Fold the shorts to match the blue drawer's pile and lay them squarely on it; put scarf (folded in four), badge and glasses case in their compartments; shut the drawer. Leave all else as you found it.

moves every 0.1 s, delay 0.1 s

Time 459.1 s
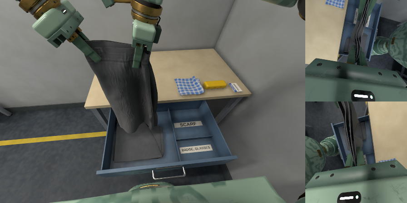C552 R485556329474596497489500599006e569506308 L460549326545589505511500401007e388535282 E494552

hold
hold
hold
hold
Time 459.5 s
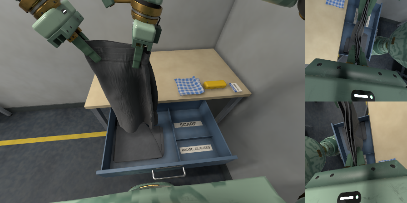C552 R485556329474596497489500599006e569506308 L460549326545589505511500401007e388535282 E494552

hold
hold
hold
hold
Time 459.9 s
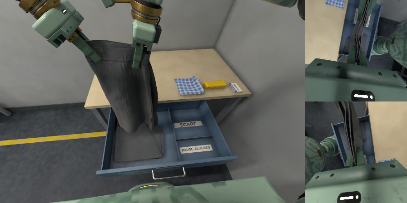C552 R485556329474596497489500599006e569506308 L460549326545589505511500401007e388535282 E494552

hold
hold
hold
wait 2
R501500503 L502500503
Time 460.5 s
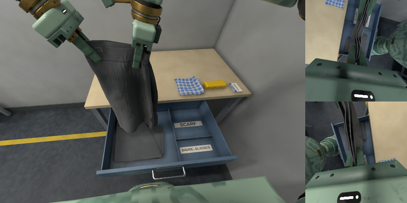C552 R485556329474596497489500599006e569506308 L460549326545589505511500401007e388535282 E494552

R503502507 L503502507
R504504512500500501500 L504504511500500501500
R505505515500500502500 L505504514
R506505515 L506504515500500502500
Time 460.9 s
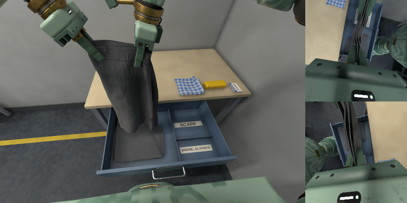C552 R487557334472596497489500599006e570509309 L462551331544590505511500401007e391535285 E494552

R506505514500500501500 L506505515
R505506514500500502500 L505506514501500502500
R504507513 L504508513
R504509511 L505510512500500501500
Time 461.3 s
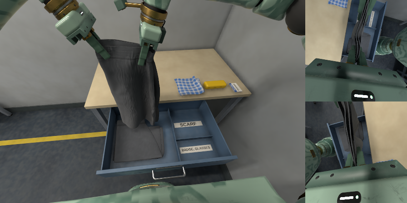C552 R489561340470595496489500599006e570513310 L464554337542591505510500401007e396536288 E494552

R504511510501500501500 L504511510
R504513509 L504513508500499501500
R503513507500500502500 L503513507
R502513504 L502513504500500501500
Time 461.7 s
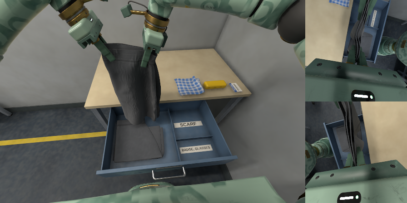C552 R490566344469595497489500599006e571517312 L466559342541591505511500401007e399539290 E494552

R502513500 L501514500
R501513496 L501513495
R500513492 L500512491
R500512489 L499512489
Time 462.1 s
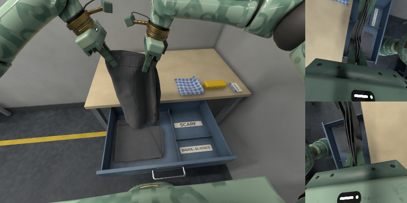C552 R491572343468595497489500599006e573521312 L466565340540591504511500401007e398543289 E494552

R499512488e506502499 L499513488
R499512488e505501499 L499512487
R499511486 L499512487
R499510486 L499510486
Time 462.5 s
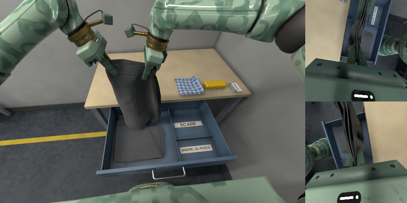C552 R490578338468595497489499599006e575522312 L466571335540591505511500401007e394547286 E494552

R499509485 L499509485
R499508485 L498508485
R498507484 L498507484
R498507483 L498507483500500500500
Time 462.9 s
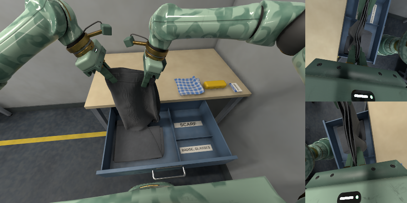C552 R490582332468595497489499599006e576523312 L465575329540591505511500401007e390549283 E494552

R498507483 L498507483
R498507483 L498507484
R498506483500500499500 L498507484
R498507483 L497507484
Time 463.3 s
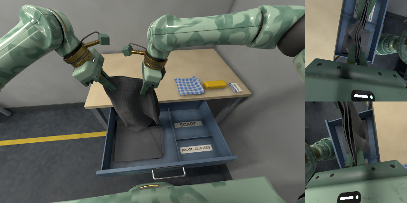C552 R489585325469595497489499599006e577523312 L464578322540591505511500401007e386551279 E494552

R498507484 L498508484500500499500
R498507484 L498508485e493510490
R498507484 L498508485
R498508484500500499500 L497508484
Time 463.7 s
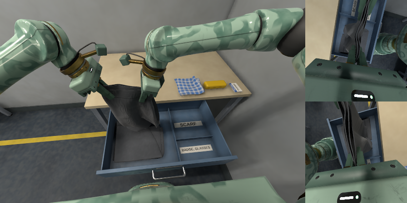C552 R488588319469595497489499599006e576524312 L463582316541591505511501401007e383555275 E494552

R498508483 L498509484500500499500
R498507484 L498508484
R498507484 L498508485
R498506487500500499500 L498507487
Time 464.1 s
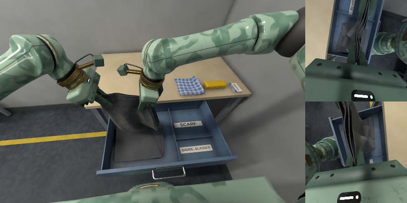C552 R487592312470595497490499599006e575524313 L462585309542591505511501401007e380557270 E494552

R499505490 L499505490
L499502495
R500500498
hold
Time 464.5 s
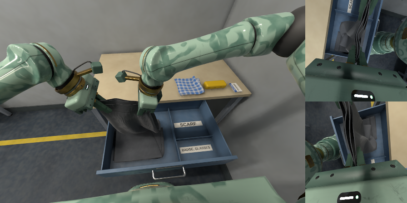C552 R487594309471596498490499599006e573524313 L462587307542591505511500401007e379558268 E494552

hold
hold
L500499499
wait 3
B499500500
B493504500
B483510500
